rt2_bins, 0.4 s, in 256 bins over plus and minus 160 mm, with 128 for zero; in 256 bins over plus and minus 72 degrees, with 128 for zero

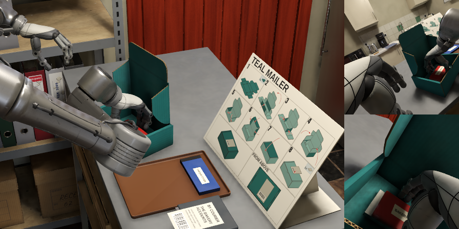R 614 -40 894, 0 0 -100, 100 -6 0, 69, tips 12 8 134, 25 93 135, 7 93 135, -11 94 131. L 542 220 1038, 12 -36 -92, -77 55 -32, 45, tips 14 -20 134, 25 -81 135, 6 -81 135, -12 -81 131. Base. Camera -217 -1164 1864, 56 62 -55, 74 -67 0

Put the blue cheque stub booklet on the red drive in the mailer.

0 104 119 177 128 128 128 86 128 128 128 128 128 128 128 128 128 128 128 128 128 128 128 128 128 128 145 128 128 128 128 128 128 128 128 128 128 128 128 128 128 128
